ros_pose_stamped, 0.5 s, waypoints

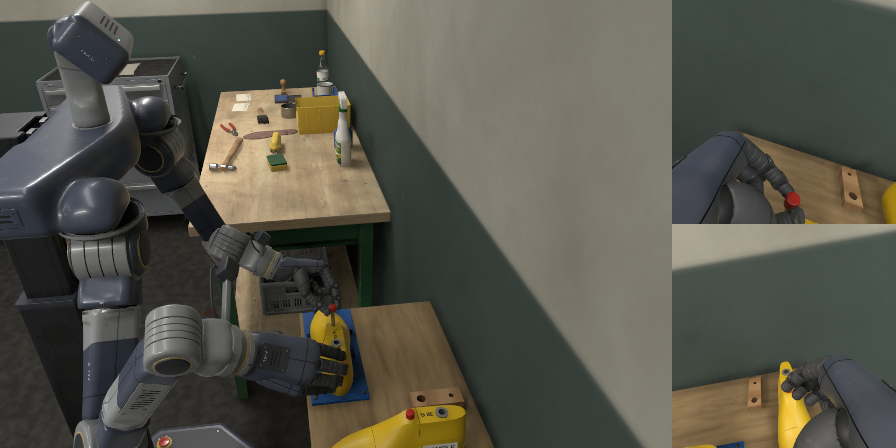R 383 -355 251, 28 64 -72, 91 -41 0, 81, tips 15 -2 124, 21 95 126, 4 95 125, -12 95 122, -27 93 108. L 438 -125 150, 44 -64 -64, -85 -52 -7, 3, tips 18 -34 124, 17 -59 126, 7 -45 63, -10 -42 56, -22 -42 51. Base. Camera 365 -938 823, 9 86 -51, 99 -12 -2
right_pose: {position: {x: 0.3834, y: -0.3548, z: 0.2512}, orientation: {x: -0.777, y: -0.505, z: -0.316, w: 0.204}}
right_gripper: {position: 0.0815}
right_thumb: {thumb_x: 0.0152, thumb_y: -0.0017, thumb_z: 0.1243}
right_index: {index_x: 0.0207, index_y: 0.0950, index_z: 0.1256}
right_middle: {middle_x: 0.0041, middle_y: 0.0947, middle_z: 0.1254}
right_ring: {ring_x: -0.0125, ring_y: 0.0952, ring_z: 0.1216}
right_little: {little_x: -0.0272, little_y: 0.0929, little_z: 0.1078}
left_pose: {position: {x: 0.4383, y: -0.1253, z: 0.1498}, orientation: {x: 0.781, y: -0.457, z: 0.386, w: 0.182}}
left_gripper: {position: 0.0033}
left_thumb: {thumb_x: 0.0176, thumb_y: -0.0341, thumb_z: 0.1244}
left_index: {index_x: 0.0166, index_y: -0.0594, index_z: 0.1256}
left_middle: {middle_x: 0.0067, middle_y: -0.0454, middle_z: 0.0626}
left_ring: {ring_x: -0.0100, ring_y: -0.0424, ring_z: 0.0561}
left_little: {little_x: -0.0217, little_y: -0.0415, little_z: 0.0507}
base: {forward: 0.0000, left: 0.0000, turn_left: 0.000}

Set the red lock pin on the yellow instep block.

right_pose: {position: {x: 0.3835, y: -0.3547, z: 0.2513}, orientation: {x: -0.776, y: -0.506, z: -0.315, w: 0.205}}
right_gripper: {position: 0.0811}
right_thumb: {thumb_x: 0.0155, thumb_y: -0.0015, thumb_z: 0.1242}
right_index: {index_x: 0.0207, index_y: 0.0951, index_z: 0.1256}
right_middle: {middle_x: 0.0042, middle_y: 0.0944, middle_z: 0.1252}
right_ring: {ring_x: -0.0124, ring_y: 0.0950, ring_z: 0.1215}
right_little: {little_x: -0.0280, little_y: 0.0964, little_z: 0.1061}
left_pose: {position: {x: 0.4381, y: -0.1253, z: 0.1478}, orientation: {x: 0.782, y: -0.457, z: 0.383, w: 0.182}}
left_gripper: {position: 0.0109}
left_thumb: {thumb_x: 0.0157, thumb_y: -0.0281, thumb_z: 0.1244}
left_index: {index_x: 0.0162, index_y: -0.0651, index_z: 0.1256}
left_middle: {middle_x: 0.0067, middle_y: -0.0434, middle_z: 0.0681}
left_ring: {ring_x: -0.0100, ring_y: -0.0419, ring_z: 0.0597}
left_little: {little_x: -0.0217, little_y: -0.0410, little_z: 0.0537}
base: {forward: 0.0001, left: 0.0002, turn_left: 0.000}
